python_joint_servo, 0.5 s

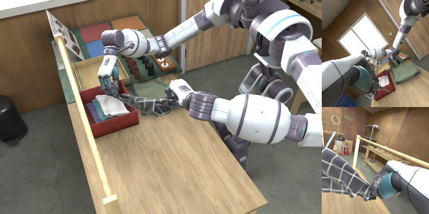R joints 67 24 -28 100 64 -76 5, 762 -9 342, -3 38 -93, 73 64 24, 0, tips 23 52 153, 31 69 155, 5 60 154. L joints 104 80 -79 118 141 -51 -65, 560 237 426, 14 -42 -90, -7 90 -43, 0, tips 18 -48 154, 26 -63 155, 5 -60 155. Torso joints 494. Base. Camera 868 1005 1221, -22 -67 -71, -94 35 -4
right.servo_j([1.171, 0.413, -0.491, 1.749, 1.116, -1.331, 0.090])
right.gripper.move(0.000)
right.move_thumb(0.023, 0.052, 0.153)
right.move_index(0.031, 0.069, 0.155)
right.move_middle(0.005, 0.060, 0.154)
left.servo_j([1.822, 1.397, -1.382, 2.055, 2.461, -0.899, -1.136])
left.gripper.move(0.000)
left.move_thumb(0.018, -0.048, 0.154)
left.move_index(0.026, -0.063, 0.155)
left.move_middle(0.005, -0.060, 0.155)
torso.move(0.494)
base.move(0.000, 0.000, 0.000)

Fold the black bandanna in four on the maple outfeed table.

right.servo_j([1.146, 0.409, -0.497, 1.734, 1.130, -1.336, 0.101])
right.move_thumb(0.024, 0.078, 0.142)
right.move_index(0.029, 0.051, 0.147)
right.move_middle(0.006, 0.052, 0.149)
left.servo_j([1.819, 1.399, -1.363, 2.038, 2.522, -0.927, -1.120])
left.move_thumb(0.024, -0.076, 0.142)
left.move_index(0.029, -0.043, 0.146)
left.move_middle(0.006, -0.052, 0.150)
